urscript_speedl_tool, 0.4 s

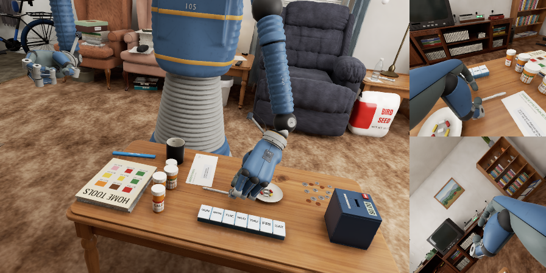R -475 287 913, 66 10 -75, -73 -18 -66, 20, tips 29 43 176, 31 107 178, 11 70 120, -18 65 107. L 156 641 796, -41 91 9, 23 0 97, 12, tips 29 -48 176, 32 -102 179, 11 -70 119, -19 -65 106. Camera 671, 4 47 88, 100 -8 0

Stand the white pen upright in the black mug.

speedl(in_tool([0.000, 0.000, 0.000, 0.00, 0.00, 0.00]), a=5) # right
rq_move(222) # right
set_thumb([0.000, 0.000, 0.000]) # right
set_index([0.000, 0.000, 0.000]) # right
set_middle([0.000, 0.000, 0.000]) # right
set_ring([0.000, 0.000, 0.000]) # right
speedl(in_tool([-0.003, 0.014, 0.002, 0.00, 0.00, 0.00]), a=5) # left
rq_move(235) # left
set_thumb([0.000, 0.000, 0.000]) # left
set_index([0.000, 0.000, 0.000]) # left
set_middle([0.000, 0.000, 0.000]) # left
set_ring([0.000, 0.000, 0.000]) # left
